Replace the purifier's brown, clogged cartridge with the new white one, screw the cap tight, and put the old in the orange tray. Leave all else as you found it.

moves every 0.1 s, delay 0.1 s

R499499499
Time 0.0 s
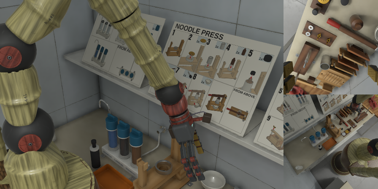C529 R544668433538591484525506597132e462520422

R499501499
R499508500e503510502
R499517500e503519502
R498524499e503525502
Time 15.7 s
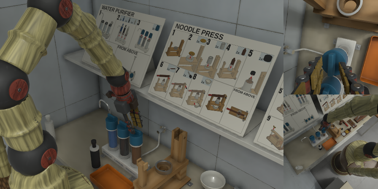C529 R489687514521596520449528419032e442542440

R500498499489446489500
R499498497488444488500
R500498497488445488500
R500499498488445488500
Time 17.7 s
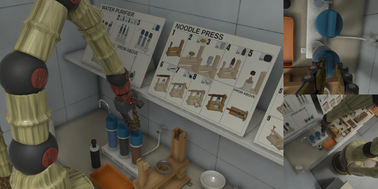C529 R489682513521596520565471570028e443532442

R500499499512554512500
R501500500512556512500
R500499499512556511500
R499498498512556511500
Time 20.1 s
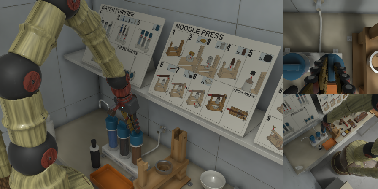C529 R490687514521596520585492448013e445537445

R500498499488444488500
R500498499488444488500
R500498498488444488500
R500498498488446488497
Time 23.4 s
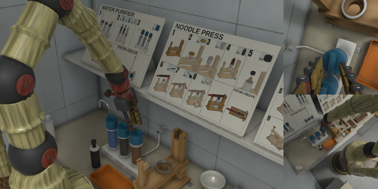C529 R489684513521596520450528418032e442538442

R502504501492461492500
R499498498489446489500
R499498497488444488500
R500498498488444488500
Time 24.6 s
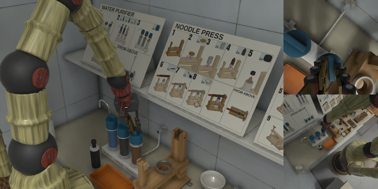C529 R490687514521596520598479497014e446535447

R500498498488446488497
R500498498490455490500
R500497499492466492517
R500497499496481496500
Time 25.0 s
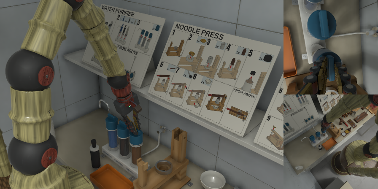C529 R489687514521596521564471571015e447533449

R500495498499494499500
R498486496501504500500
R495478494503512502500
R496482495507529506500
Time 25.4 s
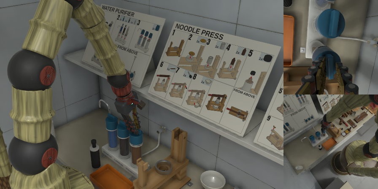C529 R489684513521596520559471575027e444531445

R498492497510546510500e500499499
R500499499511554512500e502503504
R501500501512556512500
R500499499512556511500
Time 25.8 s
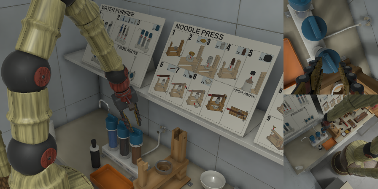C529 R488681513521596520595475520032e444531444

R499498497512556511500
R499497497513556511500
R499498498513556512500
R500498499513555512500
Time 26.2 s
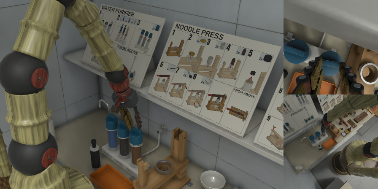C529 R488681513522595520581494442032e443532442

R500499499512555512500e502503502
R500499499512556512500
R500499499512556512500
R499499498513555511500
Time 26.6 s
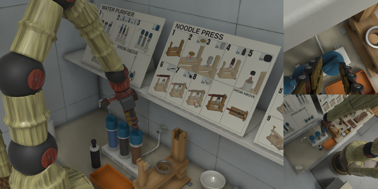C529 R488681513521596520514517403032e442533442

R500499498512553510500
R502509500509540508500
R504517503505522505468
R503515502498490498500
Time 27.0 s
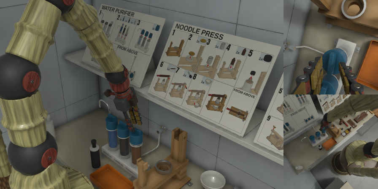C529 R489684513521596520450528418032e444536444

R502505501492462492500
R500498498489447489500
R499497497488444489500
R499498497488444488500
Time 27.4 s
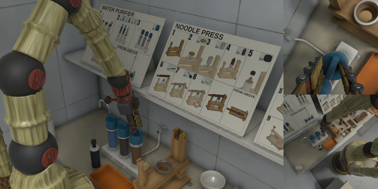C529 R490686514521596521502521402032e445535446

R500499498488444488500
R500500498487445488500
R501500498487445488500
R501499498488444488500
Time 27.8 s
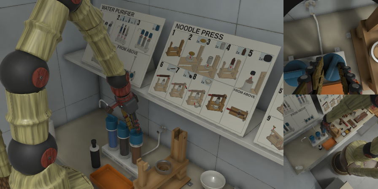C529 R489686514521596520574498432021e446534448

R501499499488444488500
R500498499488444488500
R500498499487444488500
R500498499487444488500
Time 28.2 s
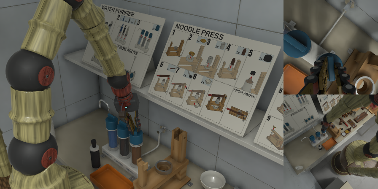C529 R490687514520596521597478507014e447533449

R500498499488446488500
R500498499490454489500
R500497499493466491500
R500494499496481495500
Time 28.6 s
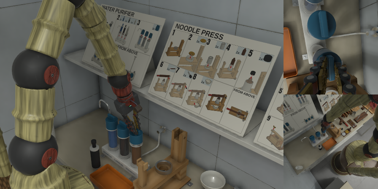C529 R489687514520596521569471566014e448532450

R501492498
R502492498500499499500
hold
hold
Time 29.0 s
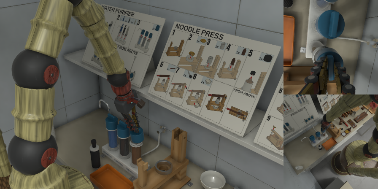C529 R490684514521596521556471578011e447531449

hold
hold
hold
R499496498
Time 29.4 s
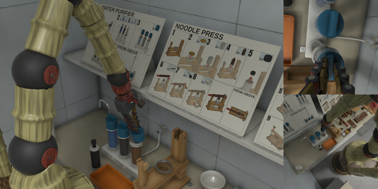C529 R490684514521596520556471578011e447531449

R498492496
R496486495
R493481493
R488477490500502500500
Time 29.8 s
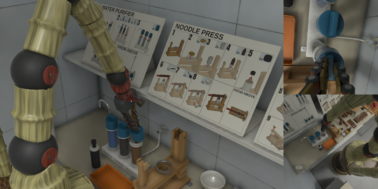C529 R489682513521596521556471578011e445530446

R483475486500504501500
R475475487500508502500
R467477489500512503500
R459482497501516503500
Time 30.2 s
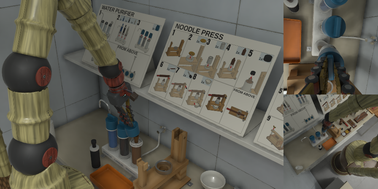C529 R482673509521596520561471574011e438525436

R454487505501519504500
R453494514501520505500
R455500521501520506500
R457507526501520506500
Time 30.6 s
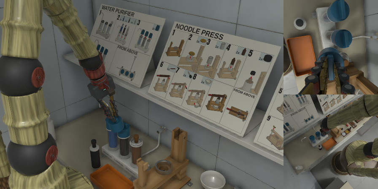C529 R462667512522596515580474553011e429523434

R458513528501520506500
R460518529501521506500
R463521529501522505500
R467526528501523505500
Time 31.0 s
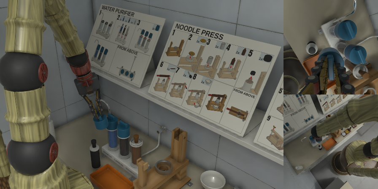C529 R445673524518598509594480527011e426529449

R469531527501525505500
R472537525501526506500
R474540522501527506500
R478542518501528505500
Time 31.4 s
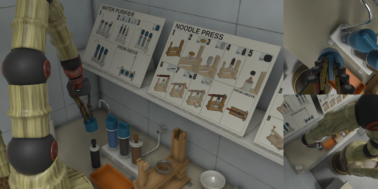C529 R434685534515599504599485497011e424536464

R482544514501528505500
R486546509501528505500
R489548505501528505500
R493547502501525504500
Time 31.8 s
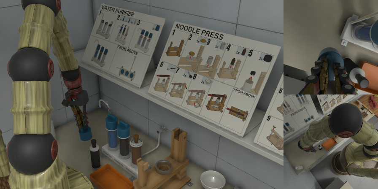C529 R426706541508600499589492454011e422552483

R495544500501521503500
R497538498500515502500
R499533497500510502500
R500524498
